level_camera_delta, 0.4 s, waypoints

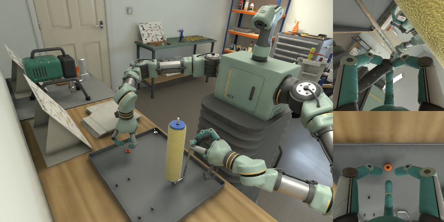R -142 610 732, 0 100 0, 99 0 15, 30, tips 0 -23 133, 20 12 133, -19 12 132. L 137 483 626, -63 12 77, -77 -25 -59, 23, tips 0 17 128, 21 -10 131, -16 -6 130. Base. Camera 654, 3 50 87, 100 -6 0

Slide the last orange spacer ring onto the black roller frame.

R500541499500500500501t500500499i500500500m500500500 L500500500500500500486t501498499i476506485m519502487 B500500500
